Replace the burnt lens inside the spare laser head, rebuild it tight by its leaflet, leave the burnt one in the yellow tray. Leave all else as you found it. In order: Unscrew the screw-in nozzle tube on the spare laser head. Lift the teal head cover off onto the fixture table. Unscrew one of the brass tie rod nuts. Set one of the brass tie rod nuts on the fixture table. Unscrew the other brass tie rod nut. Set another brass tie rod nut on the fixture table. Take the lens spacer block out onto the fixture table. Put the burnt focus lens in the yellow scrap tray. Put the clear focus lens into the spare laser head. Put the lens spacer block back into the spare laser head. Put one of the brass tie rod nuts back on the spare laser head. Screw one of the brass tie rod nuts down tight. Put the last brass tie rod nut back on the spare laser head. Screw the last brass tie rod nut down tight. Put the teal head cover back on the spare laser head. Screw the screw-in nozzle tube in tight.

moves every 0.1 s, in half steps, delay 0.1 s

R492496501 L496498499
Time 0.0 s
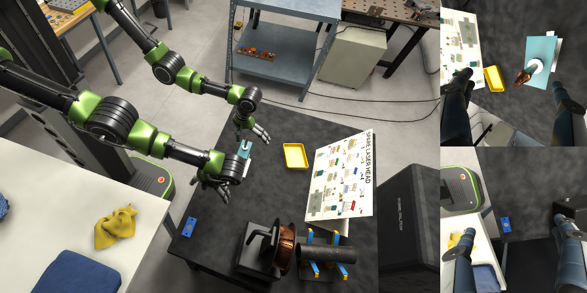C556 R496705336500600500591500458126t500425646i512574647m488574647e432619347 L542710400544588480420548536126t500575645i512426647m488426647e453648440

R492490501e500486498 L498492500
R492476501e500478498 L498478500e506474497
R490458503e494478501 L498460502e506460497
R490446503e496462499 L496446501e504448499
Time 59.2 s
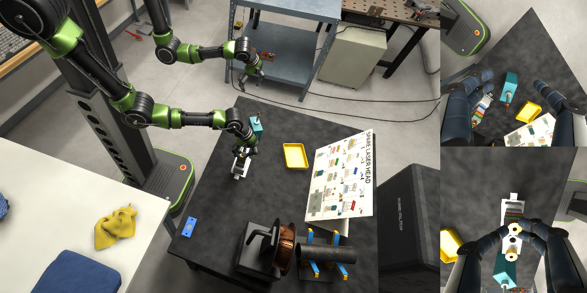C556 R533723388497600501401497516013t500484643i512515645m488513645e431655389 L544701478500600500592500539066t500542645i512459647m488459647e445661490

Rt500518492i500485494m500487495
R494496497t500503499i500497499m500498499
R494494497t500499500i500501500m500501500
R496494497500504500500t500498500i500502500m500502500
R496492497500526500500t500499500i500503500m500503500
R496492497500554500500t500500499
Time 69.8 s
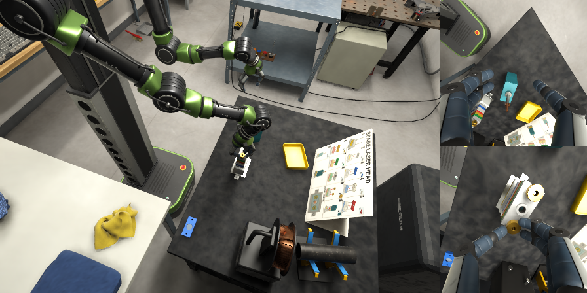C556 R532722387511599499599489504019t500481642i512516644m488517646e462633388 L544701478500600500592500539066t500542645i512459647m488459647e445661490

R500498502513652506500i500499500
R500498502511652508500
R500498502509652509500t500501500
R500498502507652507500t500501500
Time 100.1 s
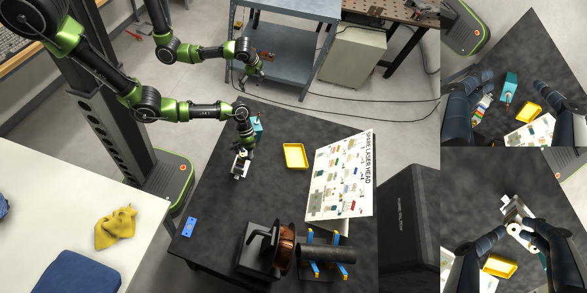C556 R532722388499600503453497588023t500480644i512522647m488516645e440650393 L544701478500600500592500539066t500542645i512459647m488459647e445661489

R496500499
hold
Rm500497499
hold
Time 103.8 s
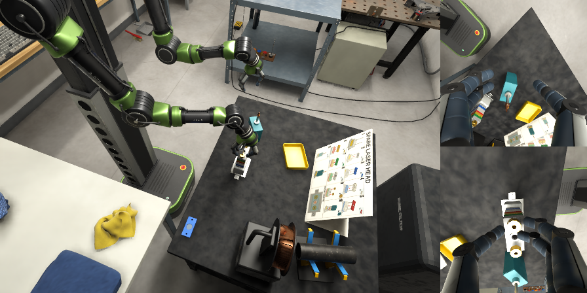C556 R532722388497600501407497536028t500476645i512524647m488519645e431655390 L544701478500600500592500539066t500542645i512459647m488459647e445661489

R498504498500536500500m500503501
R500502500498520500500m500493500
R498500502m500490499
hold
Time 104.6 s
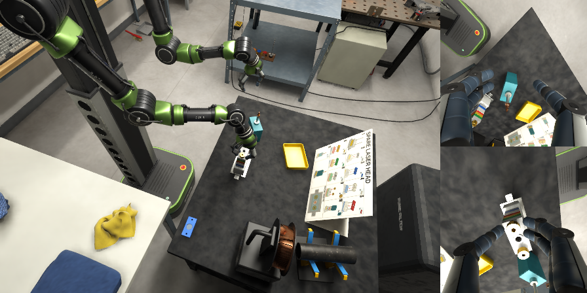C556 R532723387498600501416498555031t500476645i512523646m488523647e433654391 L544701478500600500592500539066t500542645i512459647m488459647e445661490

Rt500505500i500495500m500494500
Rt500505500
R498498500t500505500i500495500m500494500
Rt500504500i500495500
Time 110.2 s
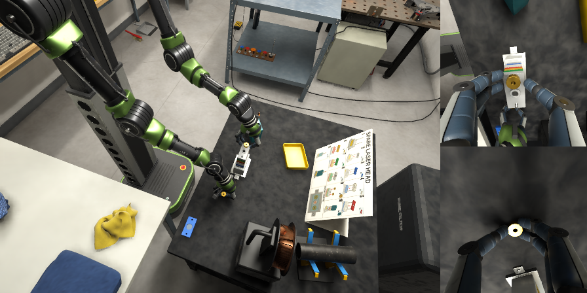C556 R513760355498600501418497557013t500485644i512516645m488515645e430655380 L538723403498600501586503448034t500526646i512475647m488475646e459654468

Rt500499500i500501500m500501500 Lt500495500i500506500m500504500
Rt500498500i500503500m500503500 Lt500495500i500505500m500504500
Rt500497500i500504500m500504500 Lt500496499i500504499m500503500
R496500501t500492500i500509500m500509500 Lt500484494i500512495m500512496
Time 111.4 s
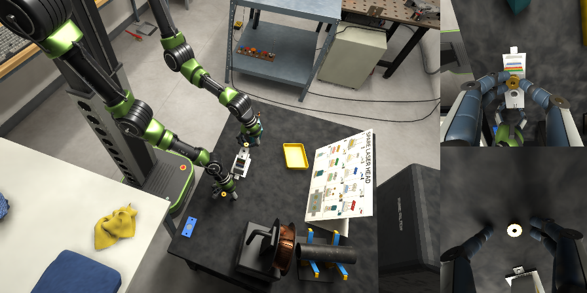C556 R513760355498600501418498557061t500456645i512534646m488535647e429655380 L538724403497600501591503460014t500517644i512486646m488485646e460654466

R498484500502502502500t500502501 L496500501502374500500t500481492m500516494
R496452497t500504501 L496500501502360500500
R491418489500506500500t500506500 L496500501502352498500
R475396474500516500500t500506500 L498500502502350498500
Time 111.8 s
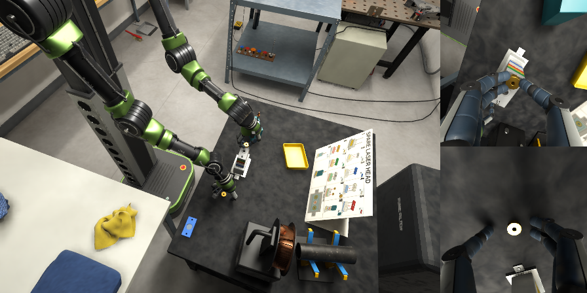C556 R513756354497600501419497558059t500458646i512534646m488535647e425657381 L538724403496600498595504530014t500517644i512486646m488485646e464649458

R459388458500526500500t500505499 L496500501502348498500
R449384444500532500500 L496500501498348498500i500513495m500515494
R446382438498536500500 L496500501496348497500
R445382434498538500500 L496500501492348497500
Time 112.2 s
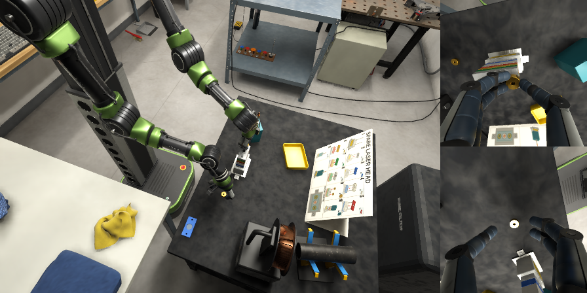C556 R506737347499600502428498569053t500464645i512534646m488535647e413660383 L538724403500600495537504593014t500517644i512486646m488485646e475638447

R443380433498540500500 L496500501488350498500
R443380433498540500500 L496500501484350498500
R443380431498540500500 L496500501484350500500
R443382433498540500500 L498500502487348506500
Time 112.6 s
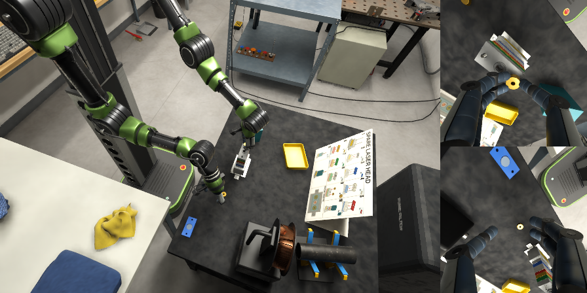C556 R498720337500600501443499582053t500464645i512534646m488535647e408661383 L537724403507599492463510592014t500517644i512486646m488485646e482632445

R450396440500536500500 L500500500490348513500
R467430461500524502500 L500500498496348516500
L502500498498348516500
R495488495 L502500500500348516500
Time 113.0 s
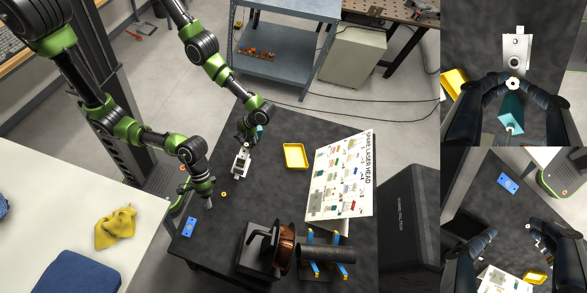C556 R490703327501600501460499592053t500464645i512534646m488535647e407661382 L537724403510599495405511529014t500517644i512486646m488485646e486631449

L502500500500348512500
L502500500499348508500
L500500502497348504500
L500500502496348501500
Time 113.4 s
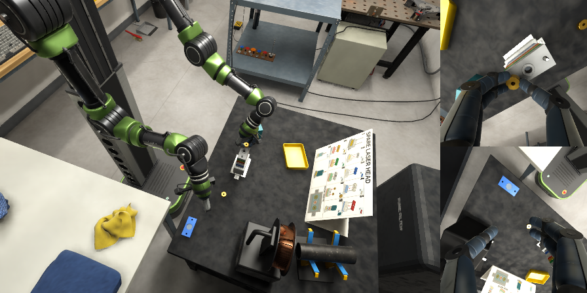C556 R489701326500600501462499592053t500464645i512534646m488535647e407661382 L537724403504600503417505445014t500517644i512486646m488485646e483639457

L500500502496348499500
L500500502496348499500t500482492
L499500504496354497500
L499500504496370497500
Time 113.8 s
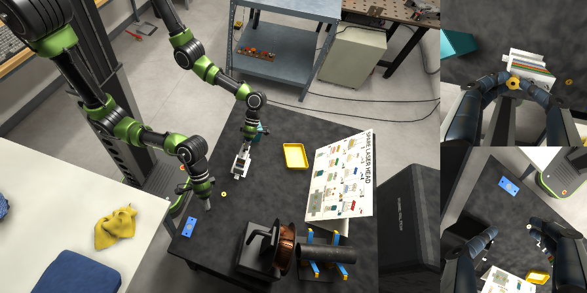C556 R489701326500600501462499592053t500464645i512534646m488535647e407661382 L538724403500600505489505401014t500517644i512486646m488485646e470650466

L498500502496392497500t500481492
L498500502496418497500
L498500502498442498500
L500500502498468498500
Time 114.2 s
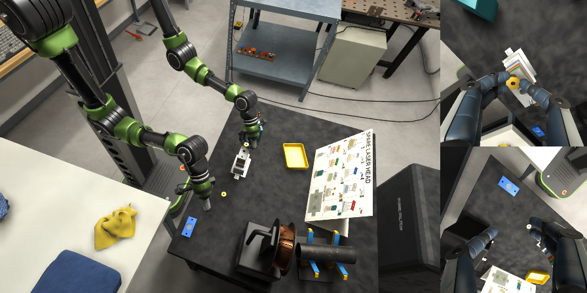C556 R489701326500600501462499592053t500464645i512534646m488535647e407661382 L538723403498600503558504418014t500517644i512486646m488485646e461654469

hold
Lt500484494i500511496m500513495
Lt500482493i500512496m500515494
Lt500481492i500513495m500516493
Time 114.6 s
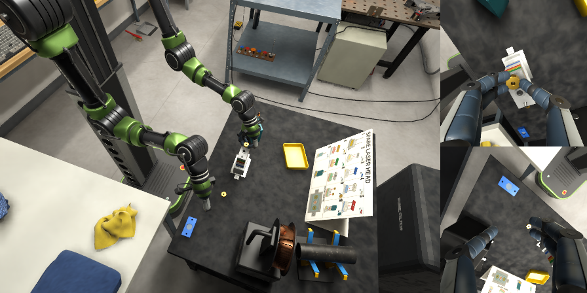C556 R489701327500600501462499592053t500464645i512534646m488535647e407661382 L538723403498600502565503424014t500517644i512486646m488485646e461654469

hold
Lm500515494
R500498502
R501498504
hold
Lt500482493i500512495
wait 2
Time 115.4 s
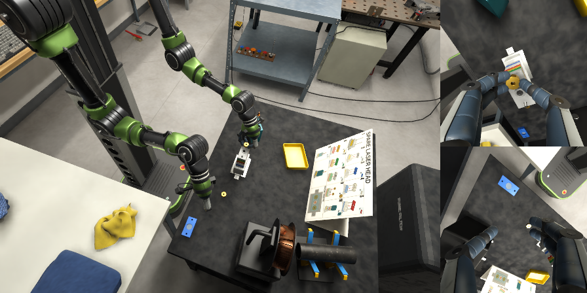C556 R490701327500600501462499592053t500464645i512534646m488535647e407661382 L538723403498600502565503424015t500517644i512486646m488485646e461654469

L498498502t500489496i500508497m500509496
L498498502500498500500t500498500i500501500m500502500
L498496502t500501500i500499500m500499500
L498494502500504500500t500502500i500498500m500498500
L498494502500528500500t500503500i500497500m500497500
L498494502500556500500t500503500i500496500m500496500
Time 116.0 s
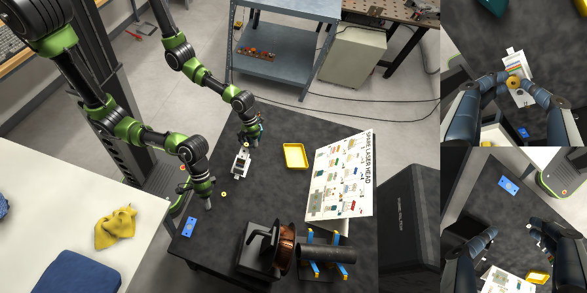C556 R490701327500600501462499592053t500464645i512534646m488535647e407661382 L538723403498600502564503424020t500520645i512484646m488483646e460654469

L498494502500590500500t500503499m500497500
L498496502500614500500t500501500i500496500m500497500
L500498500498632500500t500501500i500497500m500497500
L500496500498644500500i500497500
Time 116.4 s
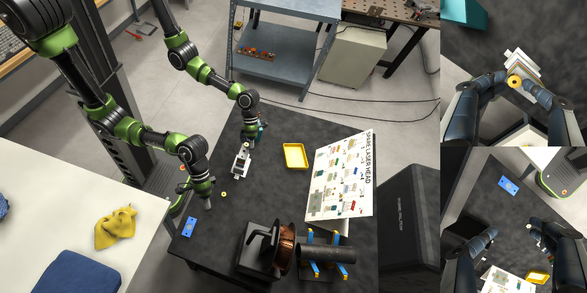C556 R490701327500600501462499592053t500464645i512534646m488535647e407661382 L537723403499600504518504402026t500523645i512480646m488479646e464653468

L500496500498650502500
L498496500498652502500
L498496500498650500500t500501500
L496496501498650498500
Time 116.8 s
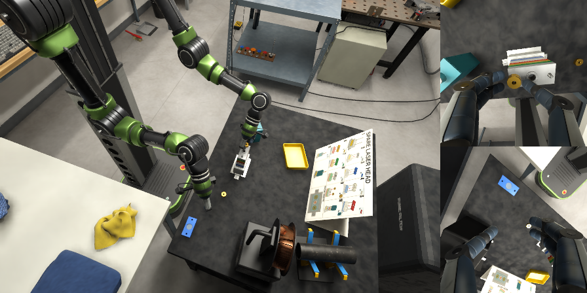C556 R490701327500600501462499592053t500464645i512534646m488535647e407661382 L538723403503600503436504423029t500523645i512477646m488478646e476645463

L495496503499650494500
L493496505499652490500
L493496505500652486500
L493496505502650484500
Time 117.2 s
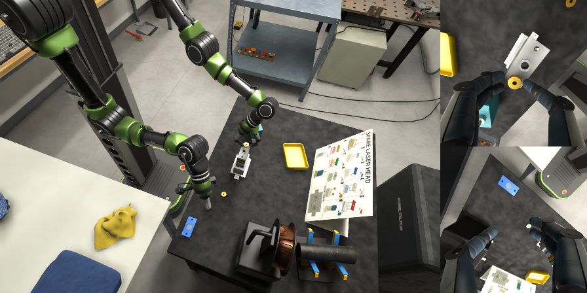C556 R490701327500600501462499592053t500464645i512534646m488535647e407661382 L538723403508600496400508500030t500524645i512477646m488477646e485635454

L495496505506650487500
L497496506511650491500
L499496504515650496500
L501496504518650499500
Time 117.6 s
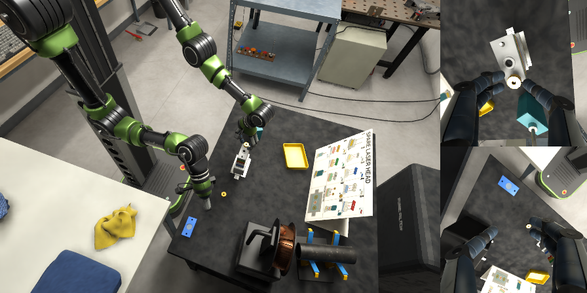C556 R490701327500600501462499592053t500464645i512534646m488535647e407661382 L537723403507599490446512583030t500524645i512477646m488477646e482633447

L502498502516652502500
L500498502516652502500
L502498502512652502500
L499498504506652499500
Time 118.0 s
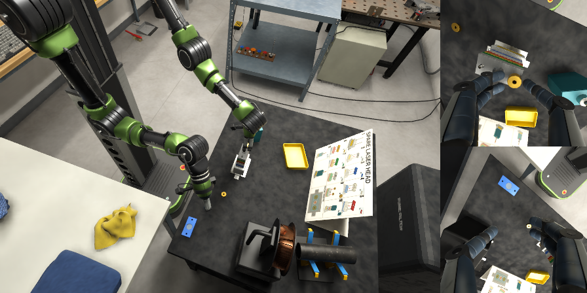C556 R490701327500600501462499592053t500464645i512534646m488535647e407661382 L537723403499600495519505598030t500524645i512477646m488477646e478635446

L499498504503652496500
L499498504501652496500
R500498502 L500498502499652496500
L502498502499650496500
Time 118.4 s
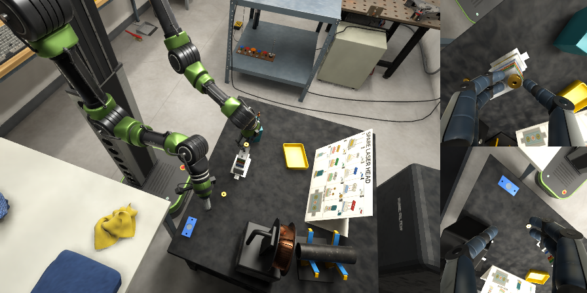C556 R490701327500600501462499592053t500464645i512534646m488535647e407661382 L537723403495600499593505537030t500524645i512477646m488477646e464649458

L502500502497638495500
L504500501497620495500
L504500501497594495500
L502502500496570497500
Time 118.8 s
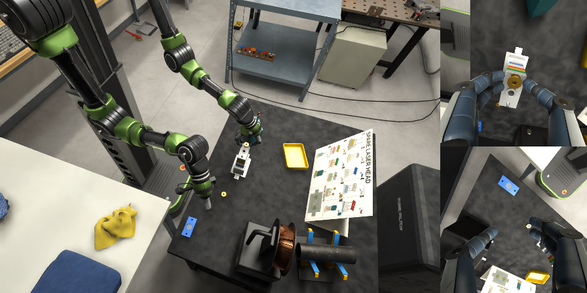C556 R490701327500600501462499592053t500464645i512534646m488535647e407661382 L537723403496600502594504465030t500524645i512477646m488477646e460654466

L500500500496544497500
hold
hold
hold
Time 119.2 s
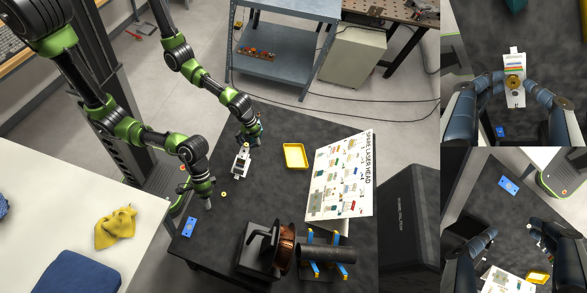C556 R490701327500600501462499592053t500464645i512534646m488535647e407661382 L538723403498600502586503448030t500524645i512477646m488477646e459654468

L500498502
hold
Lt500496500i500504500m500504500
hold
Lm500504500
Lt500496500i500504500m500504500
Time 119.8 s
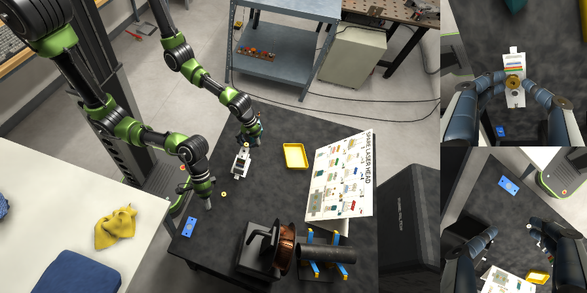C556 R490701327500600501462499592053t500464645i512534646m488535647e407661382 L538723403498600501585503448024t500521645i512480646m488480646e459654468

Li500504500
Lt500493498i500505499m500505499
Lt500481491i500514494m500515494
Lt500470483i500523489m500524489
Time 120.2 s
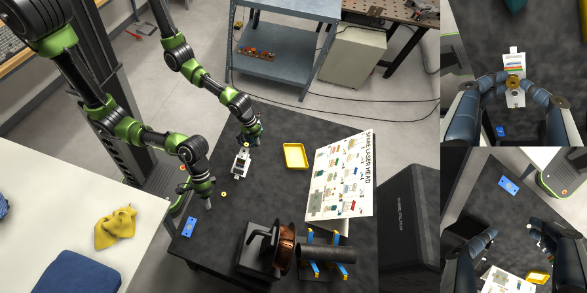C556 R490701327500600501462499592053t500464645i512534646m488535647e407661382 L538723403498600501585503448016t500517644i512484646m488485646e459654468

L497500504500490500500t500472485m500522490
L497500504500466500500i500521491m500522490
L495500503500434500500m500523490
L495500503500402500500
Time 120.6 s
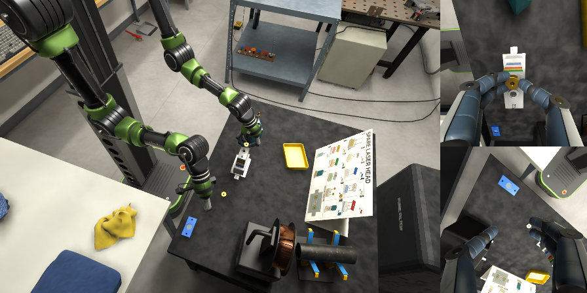C556 R490701327500600501462499592053t500464645i512534646m488535647e407661382 L538724403497600501590503457013t500516643i512486645m488485646e459654467

L495500503502378500500
L495500503502362500500
L495500503502352500500
L495500503502348498500
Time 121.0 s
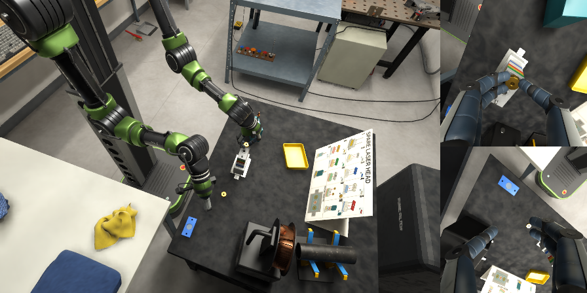C556 R490701327500600501462499592053t500464645i512534646m488535647e407661382 L538724403496600499597504525013t500516643i512486645m488485646e462651461

L496500501502348498500t500474487i500519492m500521490
L496500501500348498500
L498500502496348497500i500518492
L498498502492348497500
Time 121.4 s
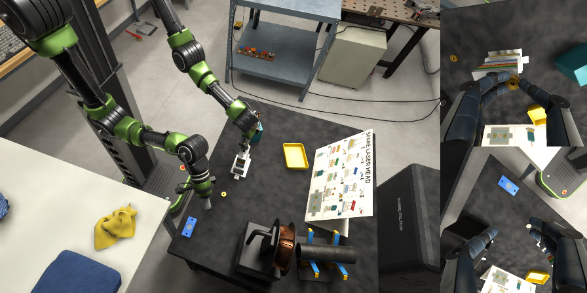C556 R490701327500600501462499592053t500464645i512534646m488535647e407661382 L538724404500600495531505595013t500516643i512486645m488485645e475638448

L498498502490348497500
L498498502486348498500
L498500502486348500500
L500500502487348504500
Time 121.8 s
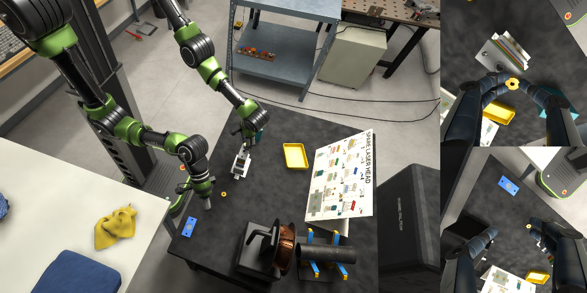C556 R490701327500600501462499592053t500464645i512534646m488535647e407661382 L537724403507599492457511590013t500516643i512486645m488485645e481632445

L500498500491348509500
L502498500494348513500
L504498501498348516500
L504498501500348516500
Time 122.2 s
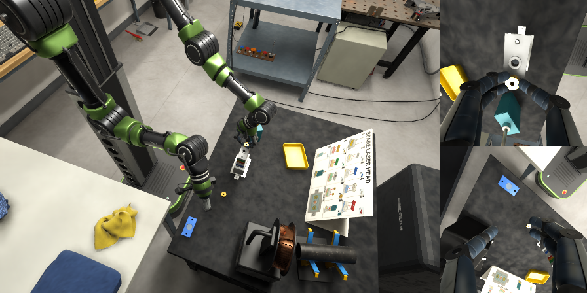C556 R490701327500600501462499592053t500464645i512534646m488535647e407661382 L537724403509600496401509513013t500516643i512486645m488485645e486632451

L504500503502346514500
L504500503501346510500
L503500505499348506500
L501500504498348502500
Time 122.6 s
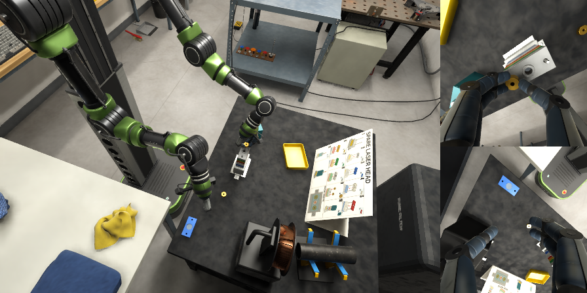C556 R490701326500600501462499592053t500464645i512534646m488535647e407661382 L537724403502600503427504431013t500516644i512486645m488485645e480641459

L501500506498348500500
L501500506498346498500
L499500506496350497500
L499500506496366497500
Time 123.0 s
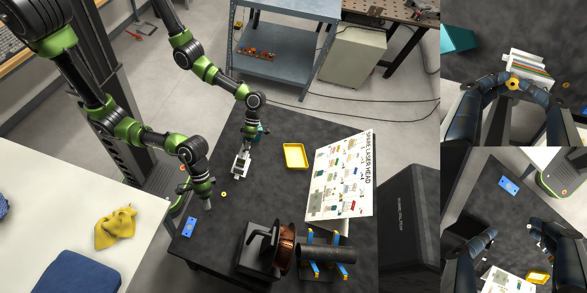C556 R490701326500600501462499592053t500464645i512534646m488535647e407661382 L538724403499600505496505400013t500516644i512487645m488485645e470649465

L499500506496386497500
L499500506496412497500
L497500504498436498500t500475487
L497500504498464498500
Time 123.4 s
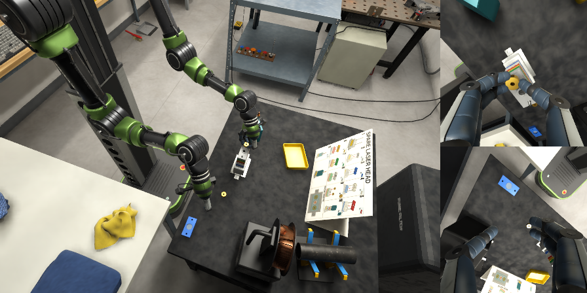C556 R490701327500600501462499592053t500464645i512534646m488535647e407661382 L538723403498600503557503418013t500516644i512486645m488485645e462654469

hold
hold
hold
Lt500476488i500517493
L497498504t500488495i500508497m500510496
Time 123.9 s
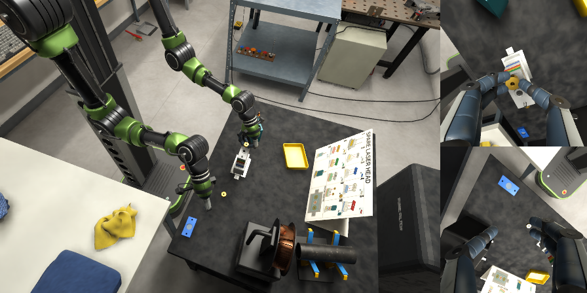C556 R490701327500600501462499592053t500464645i512534646m488535647e407661382 L538723403498600502565503424014t500517644i512486645m488485645e460654469

L497496504t500501500i500500501m500500501
L497496504500498500500t500501500i500499500m500498500
L497494504500504500500t500502500i500497500m500497500
L498492502500526500500t500502500i500497500m500497500
L498492502500556500500i500497500m500498500
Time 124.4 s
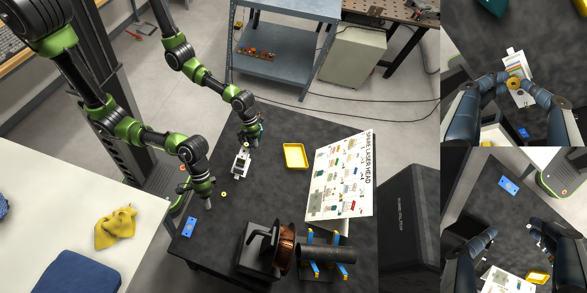C556 R490701327500600501462499592053t500464645i512534646m488535647e407661382 L538723403498600502562503422021t500521644i512484645m488482646e460654469

L498494502500590500500
L500496502500614500500t500499499
L500498502500632500500
L500498500498644500500
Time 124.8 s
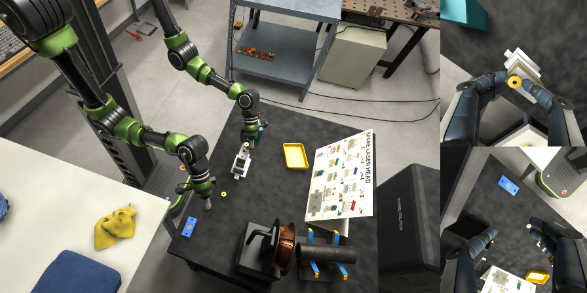C556 R490701327500600501462499592053t500464645i512534646m488535647e407661382 L537722403499600504518504402023t500522644i512482645m488481646e464653469

L498498500498650502500
L498496500498650502500
L498496502498650500500
L497496504498650498500t500498500
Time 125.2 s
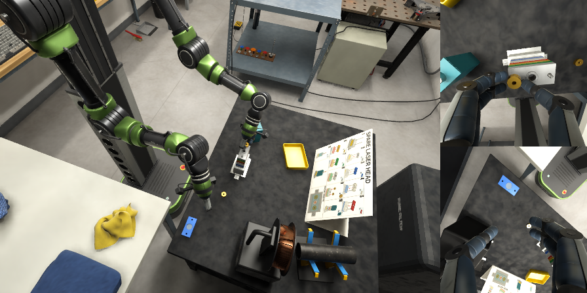C556 R490701327500600501462499592053t500464645i512534646m488535647e407661382 L538723403504600502429504430023t500521644i512482646m488481646e479643461

L495496503499652494500
L495494505497652490500
L495496505500652486500t500498499
L495496505500650484500
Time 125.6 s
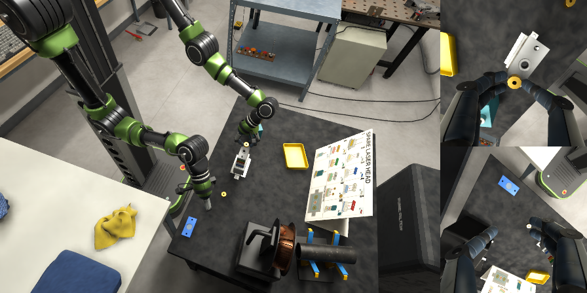C556 R490701327500600501462499592053t500464645i512534646m488535647e407661382 L538723403508600496400508500023t500521644i512482646m488481646e485635454

L495496505506650487500t500498499
L497496504511650491500
L500498502515650496500
L500498502516650500500
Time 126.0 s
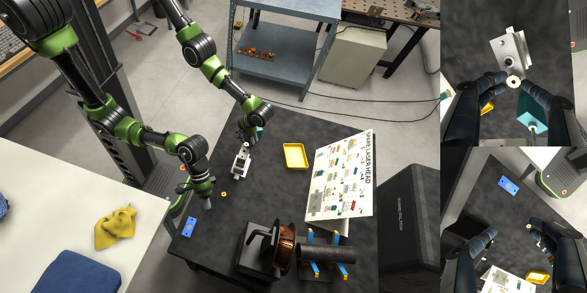C556 R490701327500600501462499592053t500464645i512534646m488535647e407661382 L538723403508599491446512583022t500520643i512482646m488481646e482633447

L500498500516650502500t500499500
L500496502516652504500
L500498502512652502500t500500501
L500498502506652499500
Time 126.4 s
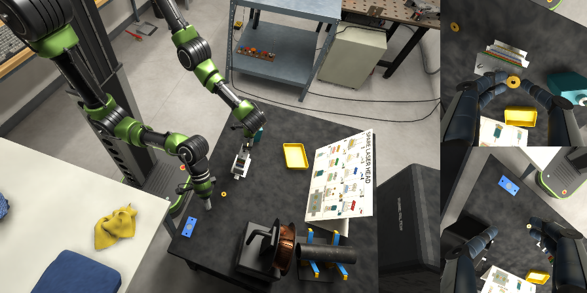C556 R490701327500600501462499592053t500464645i512534646m488535647e407661382 L538722403499600495519505598021t500520643i512482645m488481646e478635446

L500498502502650498500
L500498502500650498500
L500498502498652498500
L500500502496650497500
